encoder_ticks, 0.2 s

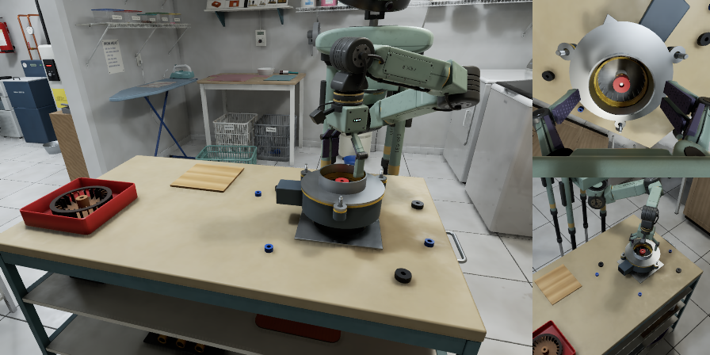R joints -47 113 73 95 65 104 2, 699 -50 160, 0 0 -100, -84 -54 0, 120. Torso joints 620. Base. Camera 1412 -30 456, -87 -26 -42, -27 96 -3
1517,3329,2876,3133,2788,3228,2070,120,620,0,0,2048

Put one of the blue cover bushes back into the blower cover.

1558,3359,2884,3065,2774,3245,2032,120,620,0,0,2048
